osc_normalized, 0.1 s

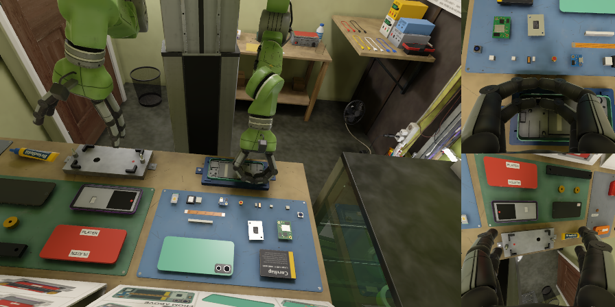R 355 -276 202, 6 -33 -94, -19 -93 31, 126, tips 18 -74 147, 18 74 147, -18 74 147, -18 -74 147. L 399 108 25, 47 -10 -88, -20 -98 0, 0, tips 18 7 130, 18 -7 130, -18 -10 131, -18 10 131. Base. Camera 797 -47 550, -69 15 -71, 14 99 7

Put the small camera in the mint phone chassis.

[0.000, 0.000, 0.000, 0.000, 0.000, 0.000, -1.00, 0.000, 0.000, 0.000, 0.000, 0.000, 0.000, 0.000, 0.000, 0.000, 0.000, 0.000, 0.000, -0.001, 0.000, -0.007, 0.000, 0.000, 0.000, 1.00, 0.000, 0.000, 0.000, 0.000, 0.000, 0.000, 0.000, 0.000, 0.000, 0.000, 0.000, 0.000, 0.000, 0.000, 0.000]
